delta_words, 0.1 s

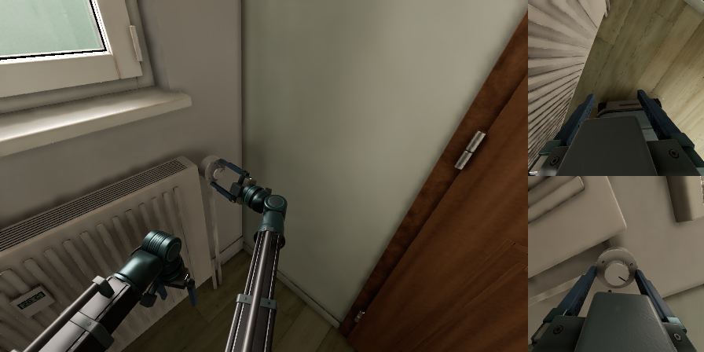R -124 459 618, -75 0 66, 34 -86 38, 72. L -207 697 330, 0 100 0, 99 0 -17, 80. Camera 1207, 3 60 80, 100 -5 0

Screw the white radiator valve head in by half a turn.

R up 1 tipaway 0 open 8 L right 0 tipaway 0
